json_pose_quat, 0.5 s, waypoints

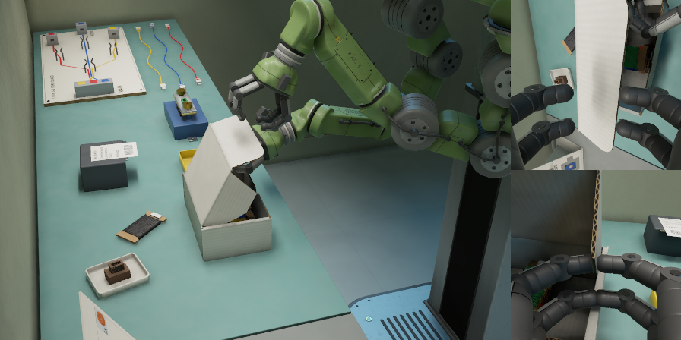R 592 -103 111, 97 12 -23, 13 -99 6, 0, tips 19 -7 130, 18 8 131, -18 6 130, -18 -6 130. L 561 10 260, 53 -1 -85, -85 2 -53, 39, tips 18 27 130, 18 -27 131, -18 -28 131, -18 28 131. Base. Camera 901 1200 891, -24 -82 -52, -96 29 0
{"right": {"position": [0.592, -0.103, 0.111], "rotation": [0.018, -0.781, -0.071, -0.620], "gripper": 0.000, "thumb": [0.019, -0.007, 0.130], "index": [0.018, 0.008, 0.131], "middle": [-0.018, 0.006, 0.130], "ring": [-0.018, -0.006, 0.130]}, "left": {"position": [0.561, 0.010, 0.260], "rotation": [0.193, -0.674, 0.686, -0.196], "gripper": 0.039, "thumb": [0.018, 0.027, 0.130], "index": [0.018, -0.027, 0.131], "middle": [-0.018, -0.028, 0.131], "ring": [-0.018, 0.028, 0.131]}, "base": [0.000, 0.000, 0.000]}

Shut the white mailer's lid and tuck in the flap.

{"right": {"position": [0.592, -0.103, 0.110], "rotation": [0.018, -0.781, -0.073, -0.619], "thumb": [0.018, 0.002, 0.124], "index": [0.017, -0.008, 0.120], "middle": [-0.018, -0.008, 0.121], "ring": [-0.018, 0.008, 0.120]}, "left": {"position": [0.578, 0.005, 0.271], "rotation": [0.122, -0.691, 0.702, -0.123], "gripper": 0.038, "middle": [-0.018, -0.027, 0.130]}}
